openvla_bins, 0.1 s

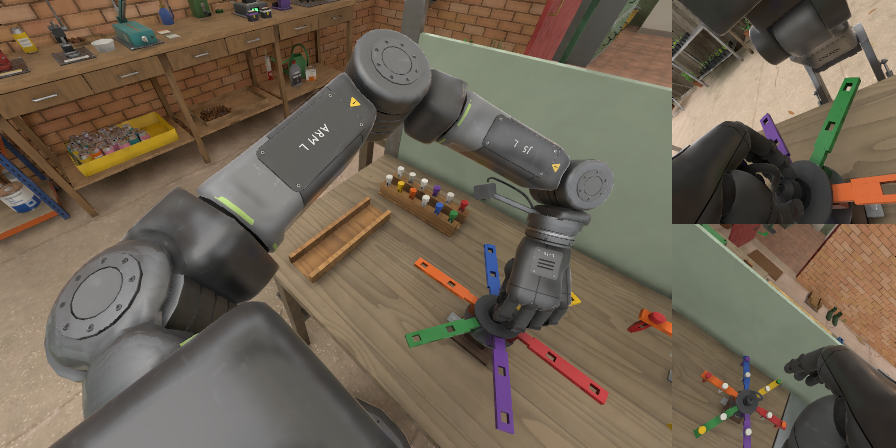R 495 38 60, 2 66 75, 71 -54 45, 96, tips 15 -12 123, 21 106 124, 4 106 125, -13 107 122, -28 104 102. L 286 145 467, 5 70 71, 40 -67 63, 17, tips 15 -29 124, 21 -61 125, 4 -62 126, -13 -56 122, -28 -58 110. Base. Head 45 48. Camera 589, -2 -66 -75

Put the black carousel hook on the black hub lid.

128 128 128 128 128 128 255 128 128 128 128 128 128 128 128 128 128 128 128 128 128 128 129 128 128 129 154 158 7 128 128 128 128 128 128 128 128 128 128 128 128 128 128 128 128 128 128 128 128
